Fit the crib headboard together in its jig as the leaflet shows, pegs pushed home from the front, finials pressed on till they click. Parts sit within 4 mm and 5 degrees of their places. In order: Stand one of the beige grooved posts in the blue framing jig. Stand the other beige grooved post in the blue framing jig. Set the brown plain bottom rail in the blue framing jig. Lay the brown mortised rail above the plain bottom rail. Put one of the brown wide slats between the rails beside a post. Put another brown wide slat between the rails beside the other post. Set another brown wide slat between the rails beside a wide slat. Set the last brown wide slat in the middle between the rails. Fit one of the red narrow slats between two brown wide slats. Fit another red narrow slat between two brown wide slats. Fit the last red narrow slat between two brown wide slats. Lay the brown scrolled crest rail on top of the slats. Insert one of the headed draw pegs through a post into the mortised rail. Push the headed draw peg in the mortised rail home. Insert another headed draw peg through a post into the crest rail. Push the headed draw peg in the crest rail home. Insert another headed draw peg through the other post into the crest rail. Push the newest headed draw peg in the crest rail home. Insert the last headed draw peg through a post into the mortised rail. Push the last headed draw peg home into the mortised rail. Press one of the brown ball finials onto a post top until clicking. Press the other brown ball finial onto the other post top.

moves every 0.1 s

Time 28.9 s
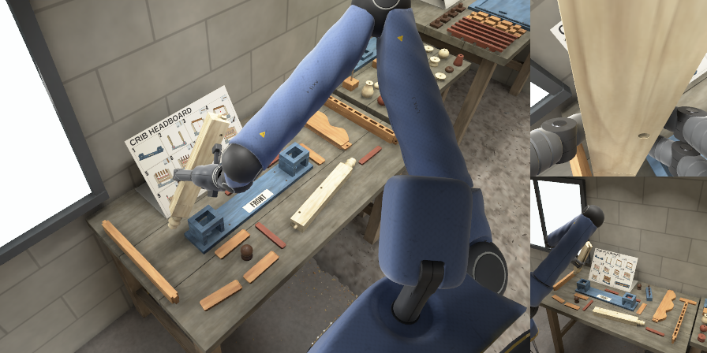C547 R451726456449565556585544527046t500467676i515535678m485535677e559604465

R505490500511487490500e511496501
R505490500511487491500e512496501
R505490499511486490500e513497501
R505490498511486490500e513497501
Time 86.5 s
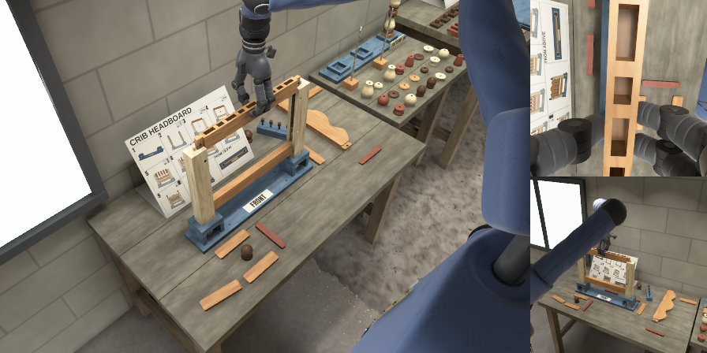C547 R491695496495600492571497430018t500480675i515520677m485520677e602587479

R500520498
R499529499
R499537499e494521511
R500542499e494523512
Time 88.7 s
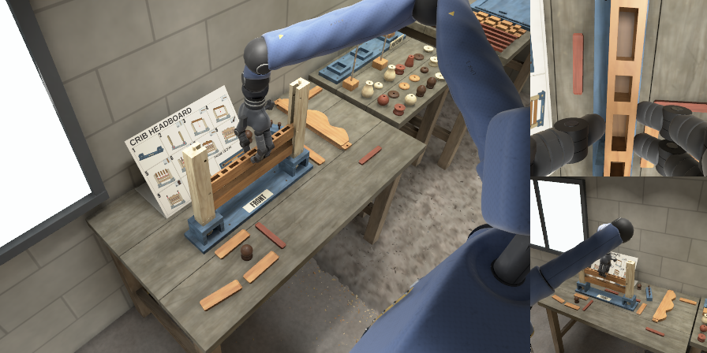C547 R491738497495600492571498430025t500476676i515524678m485524678e597611490

R503472493t500490500i500509500m500509500
R504474484t500491501
R505481469t500493501i500506500m500506500
R507491455i500503500e505493497
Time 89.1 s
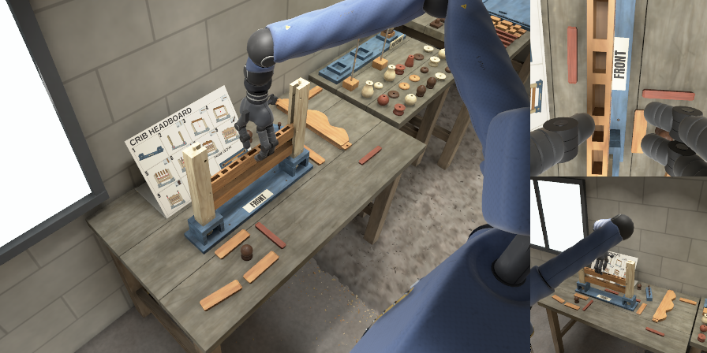C547 R493729488495600492571498430042t500467676i515532678m485532678e601605489

R505503446t500498500e499498498
R500513441500500499500
R494525442
R491533447500499499500
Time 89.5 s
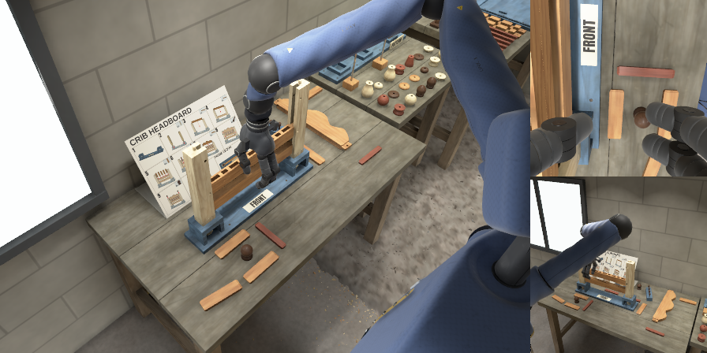C547 R493736465496600493571498430044t500466676i515533678m485533678e597606488

R490539450500499499500
R492541451501500499500e465523500
R495543451501500499500e463523498
R497543452502500499500
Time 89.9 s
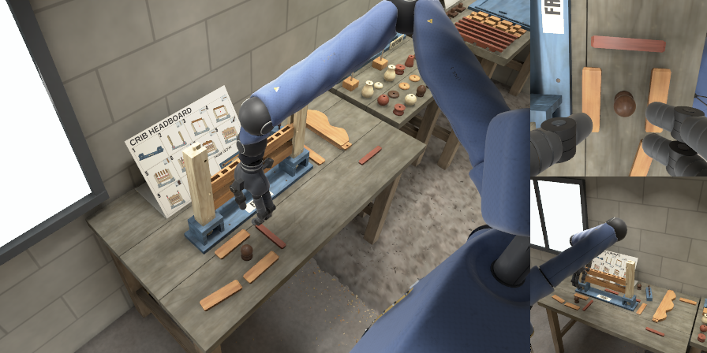C547 R491754445498600495571498430044t500466676i515533678m485533678e583615487

R499544453502500499500
R501543455502500498500
R502541458
R502537461502500499500e466527492
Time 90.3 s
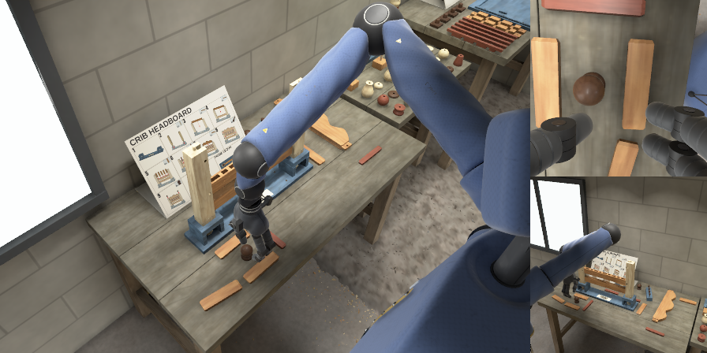C547 R491772427500600497571498430044t500466676i515533678m485533678e567627485

R502528469e473520492
R501518478501500499500
R501509489
hold
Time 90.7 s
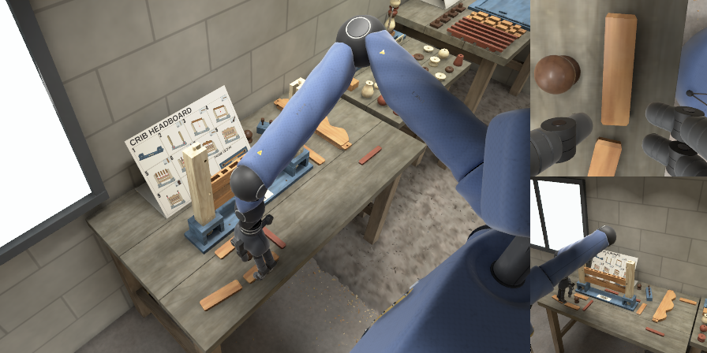C547 R492780420501600499571498430044t500466676i515533678m485533678e557633482

hold
hold
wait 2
R499499500
R499500500
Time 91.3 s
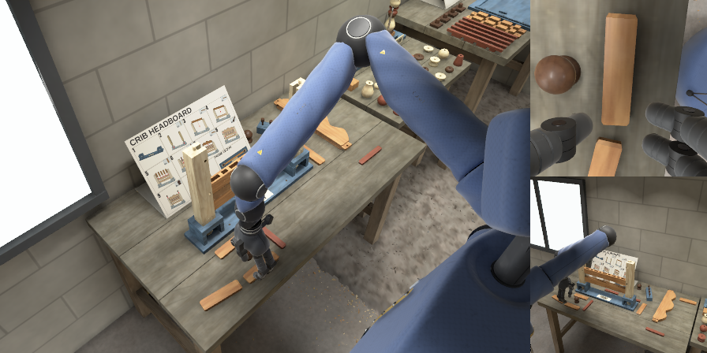C547 R492780420501600499571498430044t500466676i515533678m485533678e558633482

hold
hold
hold
R499508499
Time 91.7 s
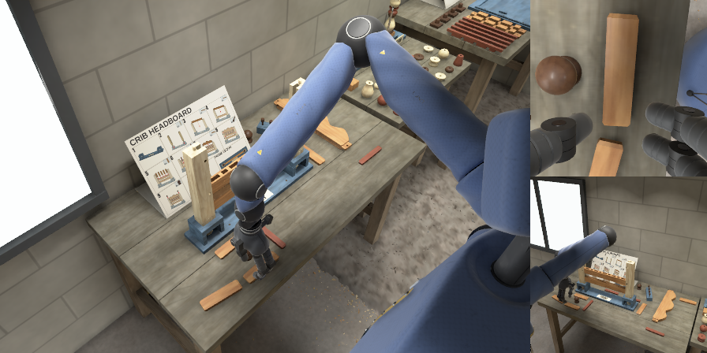C547 R492780420501600499571498430044t500466676i515533678m485533678e558634482

R499518499
R499524499
R499524498
R499519499
